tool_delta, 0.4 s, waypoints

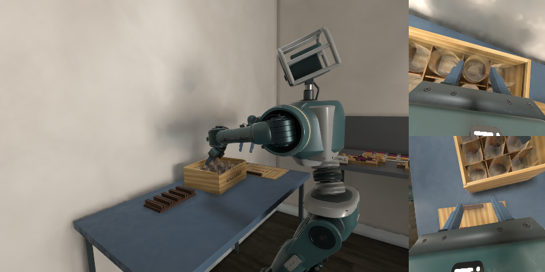R 253 322 1434, -29 87 -39, -80 0 59, 64. L 19 375 1378, -47 79 40, 59 -6 81, 58. Base. Camera 1281, -1 15 99, 100 4 0

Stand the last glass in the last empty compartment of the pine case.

R500500500 L492503509505501504492 B500500500
